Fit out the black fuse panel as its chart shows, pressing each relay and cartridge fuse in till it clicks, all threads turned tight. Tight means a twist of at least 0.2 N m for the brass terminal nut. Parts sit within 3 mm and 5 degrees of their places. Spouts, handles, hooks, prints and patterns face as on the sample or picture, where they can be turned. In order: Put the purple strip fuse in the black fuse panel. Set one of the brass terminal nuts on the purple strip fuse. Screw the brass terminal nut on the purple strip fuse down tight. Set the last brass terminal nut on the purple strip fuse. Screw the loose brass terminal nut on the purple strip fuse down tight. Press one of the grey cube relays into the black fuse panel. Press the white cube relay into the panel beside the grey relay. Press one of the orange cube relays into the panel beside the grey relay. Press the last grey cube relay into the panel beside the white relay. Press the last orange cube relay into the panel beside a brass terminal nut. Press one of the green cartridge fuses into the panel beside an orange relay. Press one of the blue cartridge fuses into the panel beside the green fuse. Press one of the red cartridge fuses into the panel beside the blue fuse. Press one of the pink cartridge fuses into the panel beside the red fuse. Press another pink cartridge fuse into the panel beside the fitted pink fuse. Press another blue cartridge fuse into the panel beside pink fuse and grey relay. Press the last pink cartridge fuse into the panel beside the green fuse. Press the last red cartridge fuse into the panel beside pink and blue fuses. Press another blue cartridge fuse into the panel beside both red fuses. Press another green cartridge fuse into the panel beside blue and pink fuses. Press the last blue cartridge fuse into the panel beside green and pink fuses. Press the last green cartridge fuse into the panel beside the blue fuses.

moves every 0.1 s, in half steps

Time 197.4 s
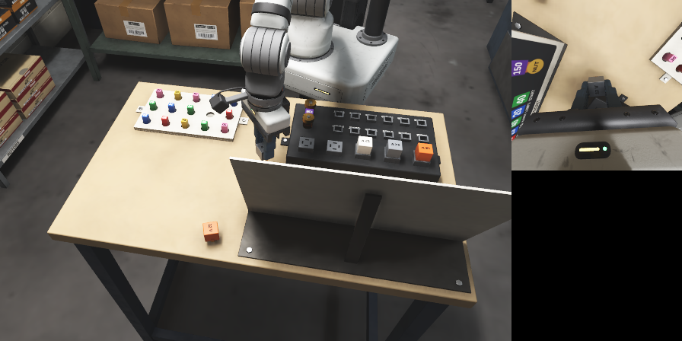C550 R506649388500600500459500591026e524532458

R576482515501540498500
R576484515500540500500
R577484516500540500500
R576484518500540500500
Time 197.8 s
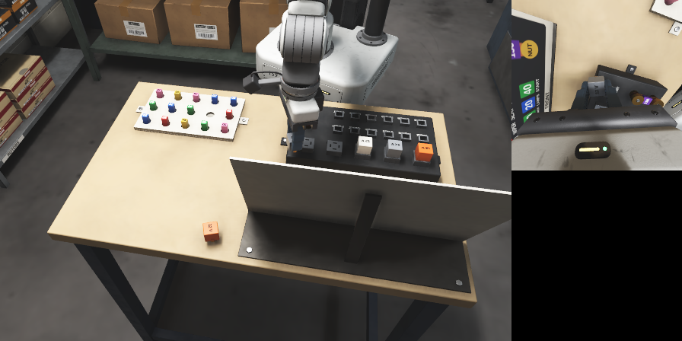C550 R522645391500600500486500599026e531529463

R576484515498542499500
R576486515498540499500
R576492515501536498500
R573500515501530498500
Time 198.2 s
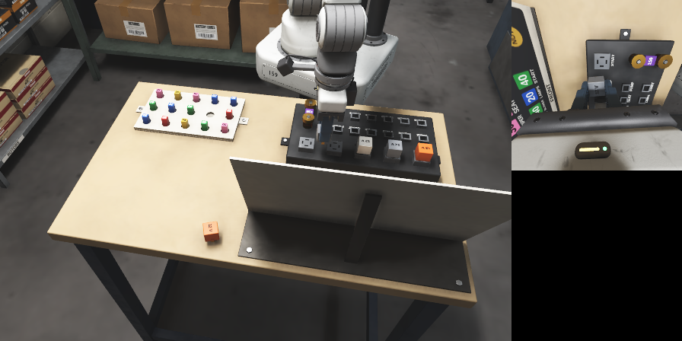C550 R537643394500600500513500599026e536527468

R551516510501520498500
R528526507
R509524502
hold
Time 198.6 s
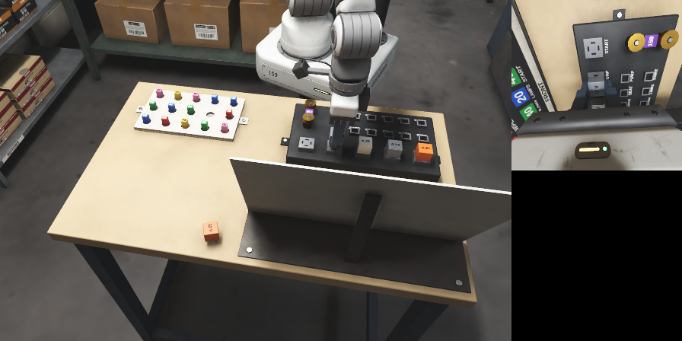C550 R542647395500600500519500598026e539528466

hold
hold
hold
R498500499
R500502497
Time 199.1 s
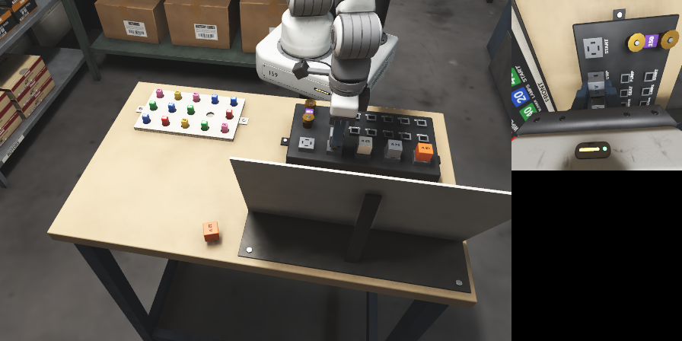C550 R542647395500600500519500598026e539528466

R500506497500502500500
R500510500
R499518502
R500524500
